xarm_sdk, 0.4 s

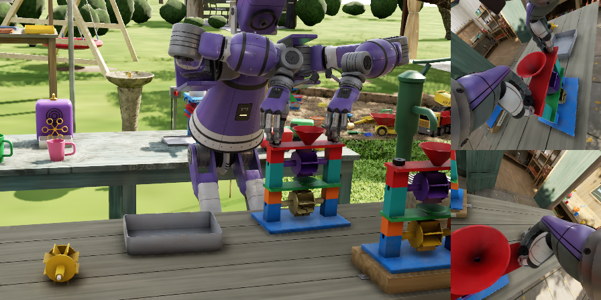R 524 -87 253, 0 0 -100, 71 -70 0, 23, tips 14 25 124, 24 63 126, 7 64 125, -10 40 66. L 524 92 252, 0 -1 -100, -69 72 0, 24, tips 15 -24 124, 24 -64 125, 6 -61 126, -10 -40 66. Base. Camera 2098 -792 665, -91 32 -25, 32 95 4
right.set_servo_cartesian([524.1, -87.4, 253.0, -179.9, -0.2, 45.3])
right.set_gripper_position(205)
right.move_thumb(14.5, 25.0, 124.2)
right.move_index(24.0, 62.7, 125.7)
right.move_middle(6.6, 63.7, 125.3)
right.move_ring(-9.7, 40.4, 65.9)
left.set_servo_cartesian([524.1, 92.3, 252.1, -179.8, -0.3, -136.0])
left.set_gripper_position(209)
left.move_thumb(14.8, -23.6, 124.3)
left.move_index(23.6, -63.6, 125.2)
left.move_middle(5.9, -60.9, 125.8)
left.move_ring(-9.8, -40.1, 66.1)
base.move(0.0, 0.0, 0.0)

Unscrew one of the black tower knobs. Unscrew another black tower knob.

right.set_servo_cartesian([523.8, -87.3, 252.1, -180.0, -0.3, 56.8])
right.set_gripper_position(47)
right.move_thumb(15.5, 38.7, 121.1)
right.move_index(23.0, 55.9, 123.7)
right.move_middle(5.6, 58.6, 123.4)
right.move_ring(-9.7, 40.4, 62.9)
left.set_servo_cartesian([522.8, 92.4, 252.0, -179.9, 0.0, -123.8])
left.set_gripper_position(53)
left.move_thumb(15.8, -32.0, 122.8)
left.move_index(23.3, -60.1, 124.1)
left.move_middle(5.9, -56.0, 123.5)
left.move_ring(-9.8, -40.1, 64.1)
